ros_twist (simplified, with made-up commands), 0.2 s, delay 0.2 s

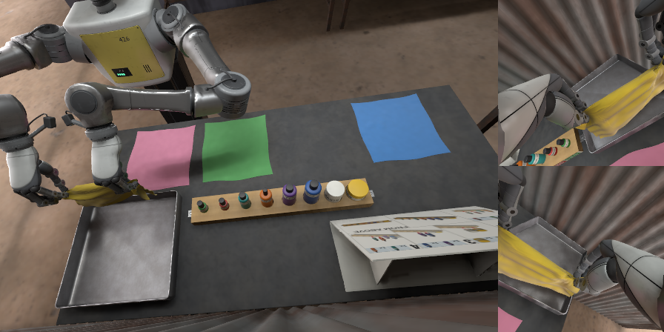R 655 -92 203, 1 0 -100, 100 0 1, 3, tips 18 44 134, 25 59 136, 6 67 134, -11 57 131. L 655 93 202, 1 0 -100, -100 0 -1, 0, tips 17 -40 135, 26 -54 136, 6 -53 136, -11 -51 131. Base. Camera 960 485 759, -50 -8 -86, 6 99 -12

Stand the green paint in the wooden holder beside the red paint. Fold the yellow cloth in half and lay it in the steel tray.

right_twist: {linear: {x: 0.010, y: 0.003, z: 0.001}, angular: {x: 0.00, y: 0.00, z: 0.00}}
right_gripper: {position: 0.000}
right_thumb: {thumb_x: 0.000, thumb_y: 0.000, thumb_z: 0.000}
right_index: {index_x: 0.000, index_y: 0.000, index_z: 0.000}
right_middle: {middle_x: 0.000, middle_y: 0.000, middle_z: 0.000}
right_ring: {ring_x: 0.000, ring_y: 0.000, ring_z: 0.000}
left_twist: {linear: {x: 0.010, y: 0.002, z: 0.000}, angular: {x: 0.00, y: 0.00, z: 0.00}}
left_gripper: {position: 0.000}
left_thumb: {thumb_x: 0.000, thumb_y: 0.000, thumb_z: 0.000}
left_index: {index_x: 0.000, index_y: 0.000, index_z: 0.000}
left_middle: {middle_x: 0.000, middle_y: 0.000, middle_z: 0.000}
left_ring: {ring_x: 0.000, ring_y: 0.000, ring_z: 0.000}
cmd_vel: {linear: {x: 0.000, y: 0.000}, angular: {z: 0.00}}
